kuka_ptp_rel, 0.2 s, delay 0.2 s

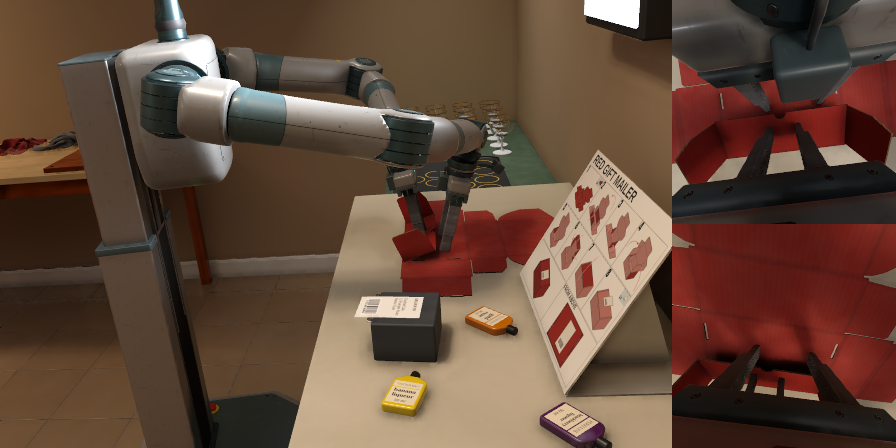R joints 76 12 -96 71 94 -83 69, 607 -12 17, -25 4 -97, -17 -98 0, 88. L joints 79 20 -102 107 64 -76 82, 556 21 32, 19 -4 -98, -18 -98 0, 40. Torso joints 733. Base. Camera 321 -1438 632, 2 93 -36, 99 -6 -11

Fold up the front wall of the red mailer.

R: PTP_REL {A1 0.01, A2 0.02, A3 0.00, A4 0.08, A5 -0.01, A6 0.00, A7 0.06}
R: GRIP(88.0)
L: PTP_REL {A1 0.50, A2 2.61, A3 0.57, A4 4.46, A5 4.51, A6 -1.01, A7 0.79}
L: GRIP(40.3)
SET_base({forward 0.3, left -0.1, turn_left -0.01})
